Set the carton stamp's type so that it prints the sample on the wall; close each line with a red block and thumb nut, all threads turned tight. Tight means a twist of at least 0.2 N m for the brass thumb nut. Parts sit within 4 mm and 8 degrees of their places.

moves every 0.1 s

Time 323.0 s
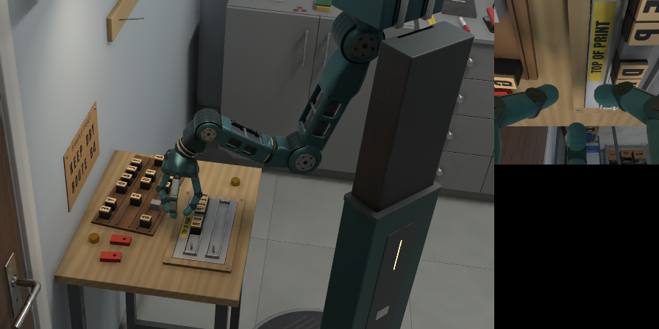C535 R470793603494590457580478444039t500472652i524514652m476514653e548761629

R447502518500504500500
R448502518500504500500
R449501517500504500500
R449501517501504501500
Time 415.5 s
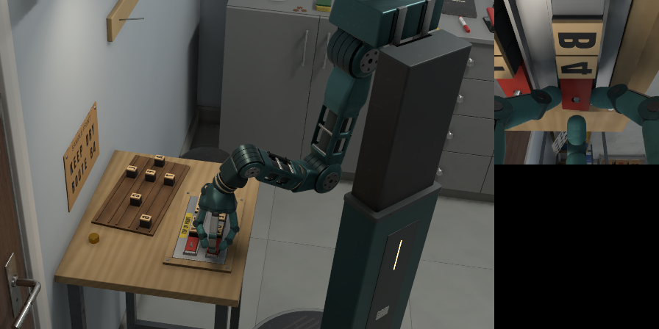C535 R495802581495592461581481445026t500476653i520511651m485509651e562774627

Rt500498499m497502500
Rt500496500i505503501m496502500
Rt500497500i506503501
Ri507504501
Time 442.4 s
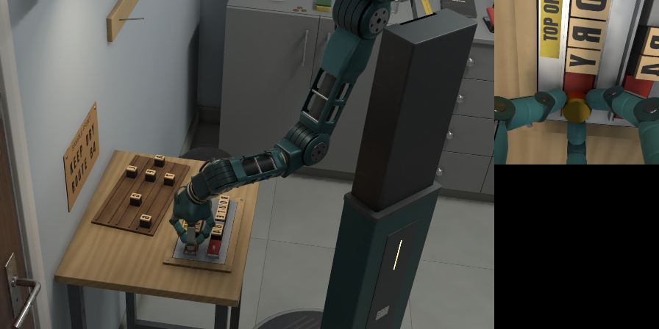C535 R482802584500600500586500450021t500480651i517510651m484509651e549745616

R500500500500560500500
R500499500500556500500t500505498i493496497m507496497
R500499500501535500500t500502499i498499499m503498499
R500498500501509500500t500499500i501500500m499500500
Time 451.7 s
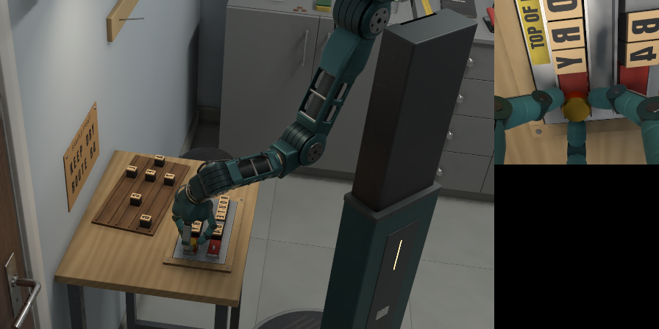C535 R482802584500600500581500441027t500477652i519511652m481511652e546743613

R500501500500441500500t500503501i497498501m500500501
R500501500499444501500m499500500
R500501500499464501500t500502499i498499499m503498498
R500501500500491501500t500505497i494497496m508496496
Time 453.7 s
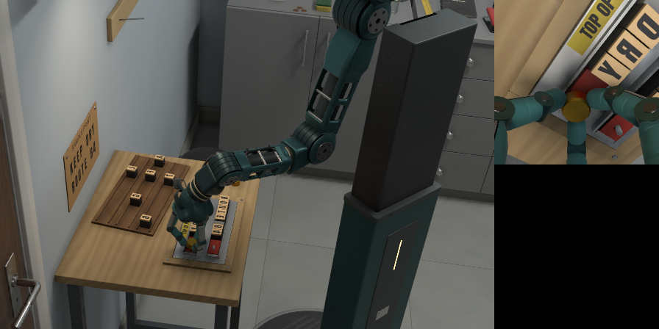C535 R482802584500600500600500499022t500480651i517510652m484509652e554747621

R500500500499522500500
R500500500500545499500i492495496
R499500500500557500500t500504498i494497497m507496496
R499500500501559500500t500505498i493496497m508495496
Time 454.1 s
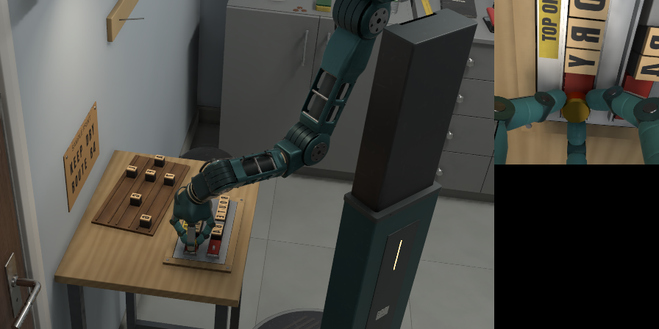C535 R482802584500600499580500440021t500480651i516509651m484509651e549745616

R500500500501560500500
R500499501500556500500t500504498i494497497m506496497
R500499501500536500500t500501499i498499499m502499499
R500498501501509500500t500499500i501500500m499500500
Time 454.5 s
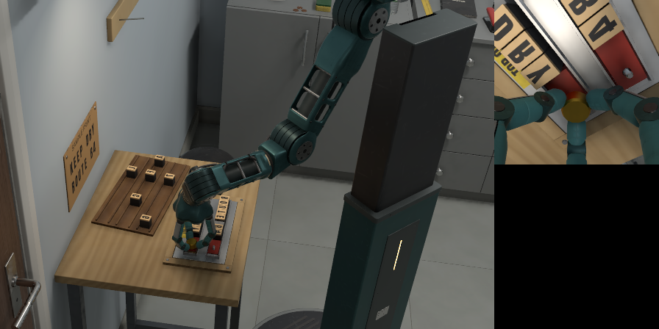C535 R482802584499600500530500405022t500480651i517510651m484509652e540739608

R500498501500478500500i501501500m499501500
R500499501500455500500t500499500m499501500
R501499500500443500500t500499500
R501499500500441500500t500500501i499500501m499501501
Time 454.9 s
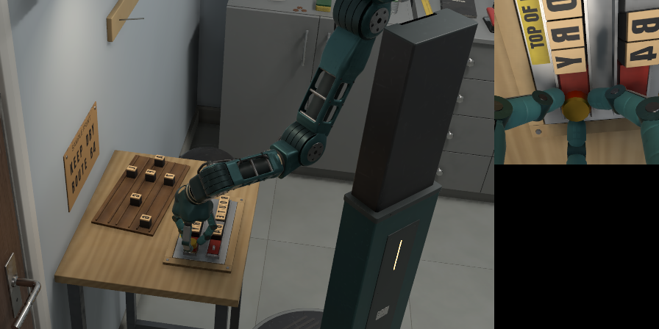C535 R482802584500600500580500441026t500478651i518510651m482510652e547743613

R500501500500440500500t500502501i502501501
R499502500500444500500t500499500i499500500m501499499
R499501501500465501500t500504498i494497497m507496497
R500500501499486501500t500507497i489494495m511493495
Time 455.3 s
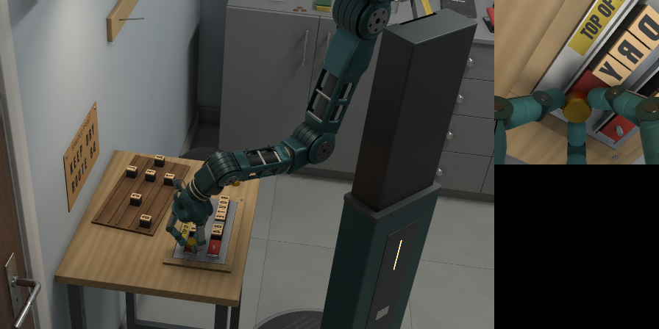C535 R482802584500600500600500500023t500480651i517510651m483510652e554747621

Rt500508497i489494495m511493495
hold
R500500500500504500500
R501500500500524500500
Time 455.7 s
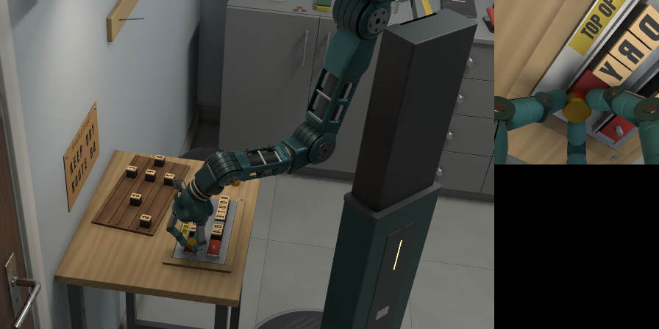C535 R482802584500600500600500495021t500481651i516509651m484509651e554747621

R501501500500545500500t500504499i492496497m508495497
R500501500500556500500t500503499i494497498m506496498
R500500500500559499500t500504499i493496497m508496497
R500500500500560499500t500505498i492495496m509495496
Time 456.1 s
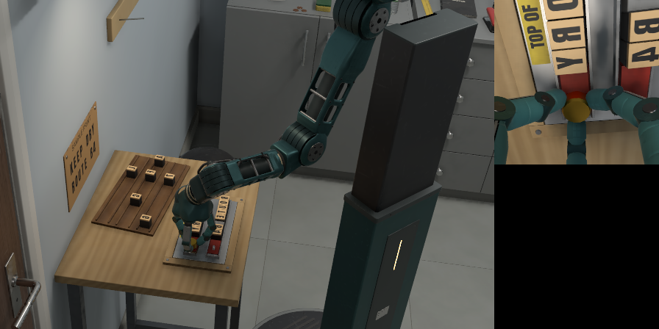C535 R482802584500600499574500433022t500480651i516509651m484509652e547743613

R500500500501556500500t500504498i493496497m507496497
R500500500501535500500t500501499i498499499m502499499
R500499500500509500500t500499500i501500500m499500500
R501499500500478499500t500498500i501501500m498501500
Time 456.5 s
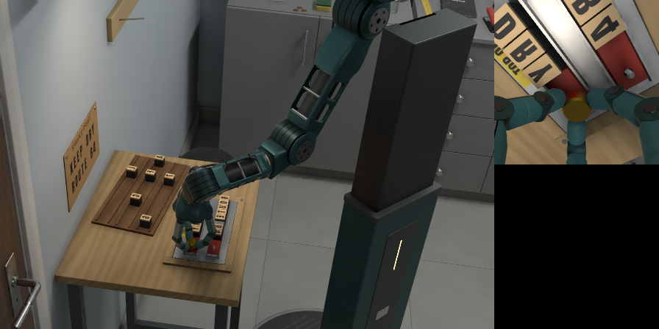C535 R481802584500600500535500406024t500479651i518510652m483510652e540739608

R501499500500455499500t500498500i501501500m498501500
R501499500500443500500
R500499501500441501500t500501501i499499501m502499500
R500501501500441501500t500503501
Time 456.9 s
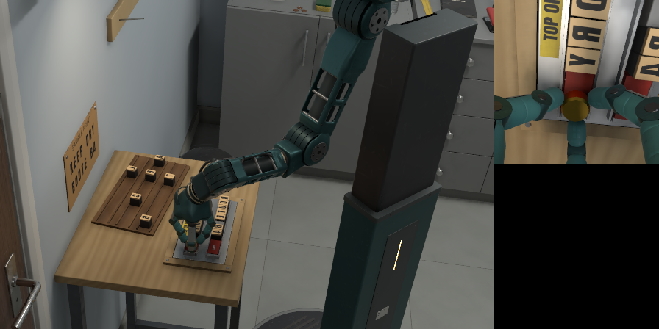C535 R482802584500600500587500451026t500478652i518511652m482511652e549745615

R500502500500444500500t500501500i498499499m502499499
R499501500500465500500t500503498i494497497m506496497
R499501501499491501500t500506497i490494495m510494495
R499500500499522500500t500505497i492495496m507496496
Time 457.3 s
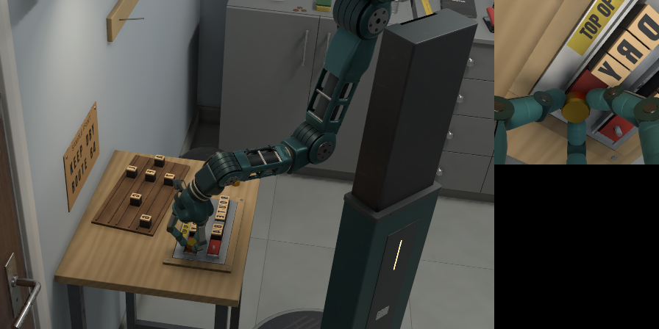C535 R482802584500600500600500496022t500480651i516509651m484509651e554747621

R500500500500545500500t500505498i492495496m508495496
R499500500500557500500i492495496m509495496
R499500500500560501500
R499500500501560500500t500505498
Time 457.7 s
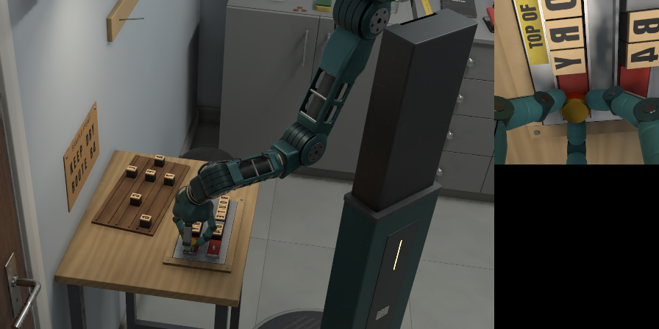C535 R482802584499600499567500425021t500479651i516509651m485509651e547744613

R499499500501556500500t500504498i494496497m506496497
R500499502501536499500t500503499i497498499m501499499
R503499503501511499500t500502499i498499499m496502501
R506499503501480499500t500501499i497498499m494503502
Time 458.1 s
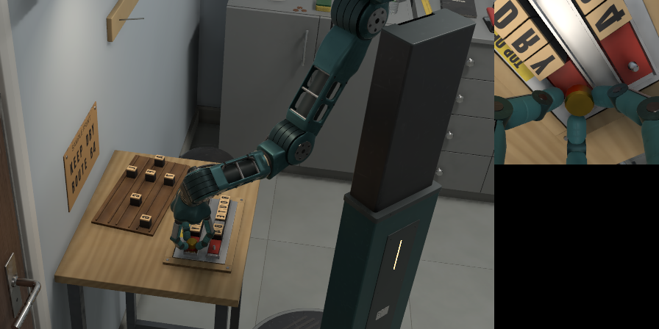C535 R480802584499600500534500406024t500478652i520512653m486508650e539739608

R506499502500455499500t500500499i497498498
R503499502500442499500
R500500501500441500500t500498501i501500500m500500501
R499502500500441500500t500501501i498499500m502499500
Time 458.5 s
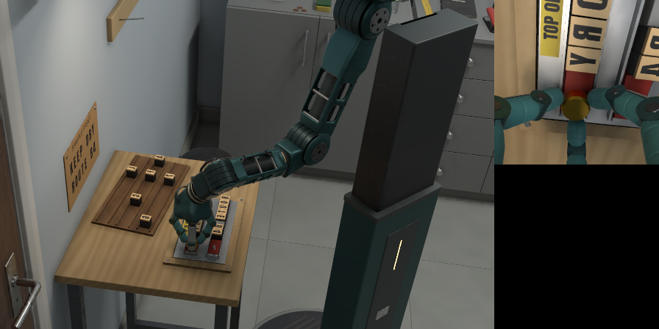C535 R482802584500600500592499460027t500476652i519511652m483510652e549745616

R499502500500445501500t500504499i494496498m506497498
R499501501500465501500t500508497i489494495m509495495
R500500501500490501500
R500500500500521500500m508495496
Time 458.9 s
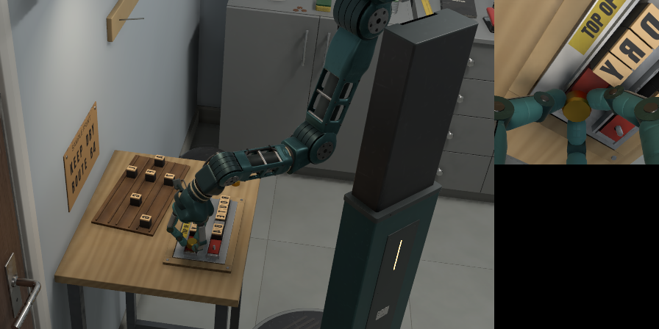C535 R482802584500600500600500496021t500480651i517510651m485509651e554747621

R499500500500546500500t500503499i493496497m506496497
R499500500500558500500
R500500500500559500500i492496497m507496497
R500500500500560500500t500504498i491495496m508496496
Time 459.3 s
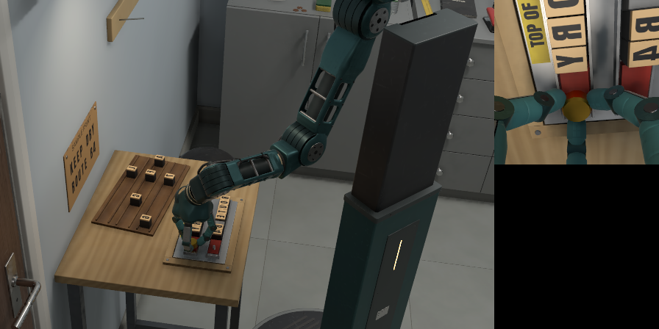C535 R482802584500600499567500425021t500480651i517510651m485509651e547743613

R500500500501556500500t500503498i493496497m506497497
R501499501501536499500t500502499i497499499m502499499
R503499502501510499500t500502499i498499499m497502501
R503499501500479500500t500499500i500500499m497502501
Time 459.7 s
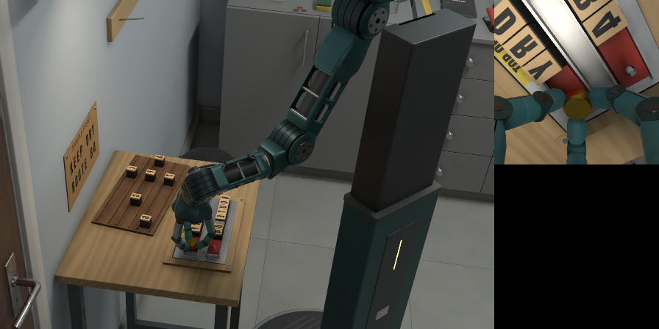C535 R481802584500600500531500405023t500479651i519511652m485508651e539739608

R502499501500455500500
R501499501500443499500
R500500500500440500500t500497501i499500501m498501501
R499501500500440500500i498499501m498501501
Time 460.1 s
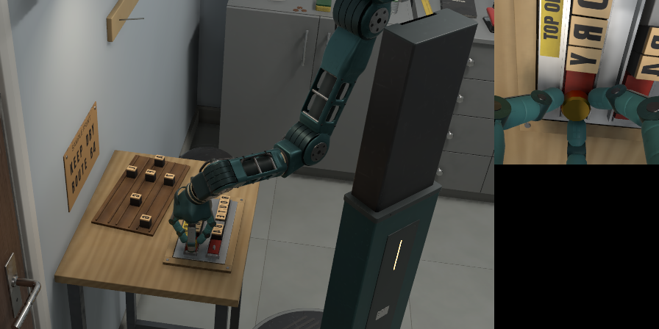C535 R482802584501600500587499451026t500478651i519511651m483510651e549745615

R499501500499445501500
R500500500499465501500t500500501i499500500m501499500
R500501500499490501500t500504499i495497498m506497498
R499501500500522500500t500508497i491495495m510494495
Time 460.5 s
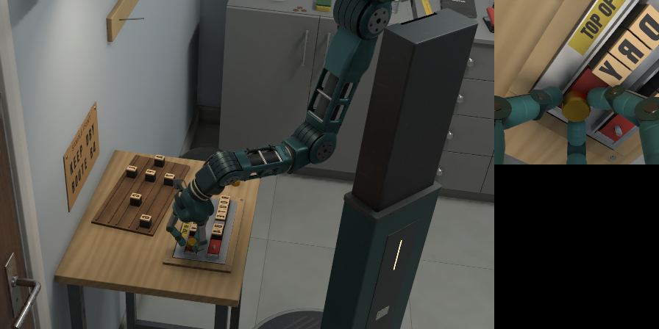C535 R482802584500600500600500496024t500477652i517510652m484510652e554747621

R499501499500546500500t500508497i490494495m510494495
R498501499500557500500t500507498m510494496
R498500499500560501500i491495496m509495496
R498500499500561501500t500505498
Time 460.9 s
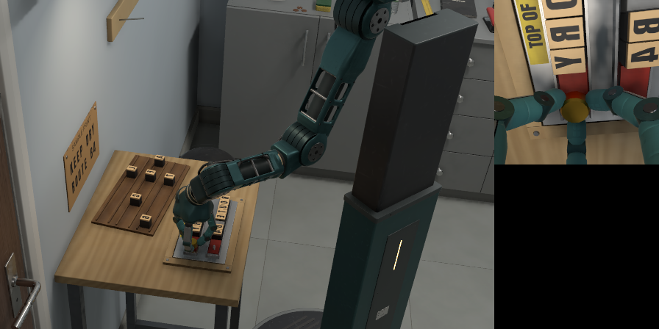C535 R482802584500600499567500426021t500479652i516509651m485509651e547743613

R498500500501557500500t500504498i493496497m507496497
R500499502501536499500t500503499i497498499m501499500
R503499503501511499500t500502499i498499499m496502501
R506499503501480499500t500501499i497498498m495503501
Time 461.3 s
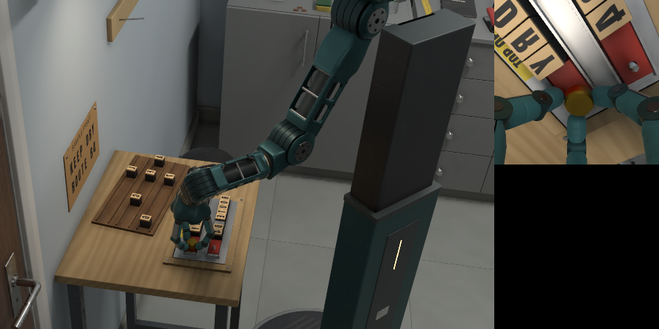C535 R480802583499600499535500406025t500477652i520512653m487508651e539739608

R506499503501456499500t500500499i497498498m495503501
R504499503500443499500
R500499501500440500500t500501501i502501501m500500502
R499501500500440500500t500502501m498501501
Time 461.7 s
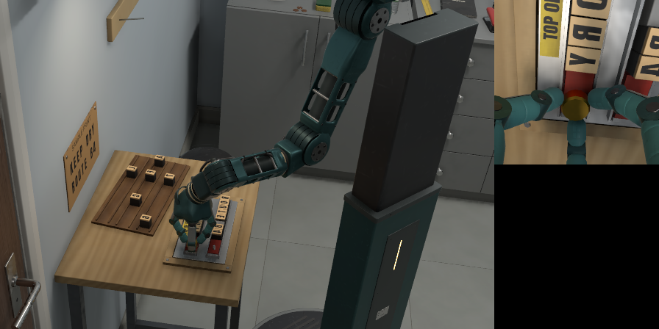C535 R482802584500600500592500461026t500478652i519511652m483510652e549745616

R499502500500445501500t500503501
R500501501500465501500t500501500i499500500m501499500
R500501501500491501500t500503498i495497498m507496497
R500501500500522500500t500506497i490494496m511494495
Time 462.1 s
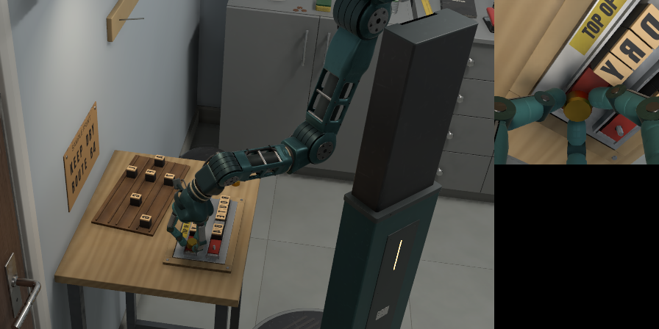C535 R482802584500600500600500496024t500480652i518511652m483510652e554747621

R500501500499545500500t500508497i489494495m513493494
R499501500500557500500t500506498i492496497m510494496
R500500500500559500500i494496498m506496498
R500500500500560500500i493496497m508496497
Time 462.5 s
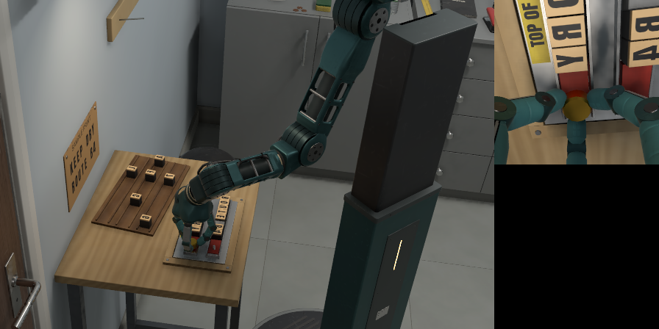C535 R482802584500600499566500425021t500480652i517510652m485509652e547743613

R500500500500556500500t500505498i494496497m506496497
R501500501501535499500t500502499i497498499m502499499
R504500502501510498500t500501499i498499499m497502501
R506500502501479498500t500500499i498499499m495503501
